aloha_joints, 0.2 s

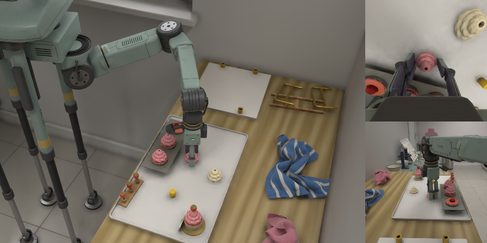R joints -29 103 89 105 77 88 96, 672 -203 843, 0 0 -100, 13 -99 0, 52. Torso joints 592. Camera 783 -1217 1940, -10 73 -68, 99 14 0
[-0.504, 1.803, 1.548, 1.829, 1.343, 1.532, 1.684, 0.43, 0.592]

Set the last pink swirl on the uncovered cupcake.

[-0.504, 1.803, 1.548, 1.829, 1.343, 1.533, 1.684, 0.38, 0.592]
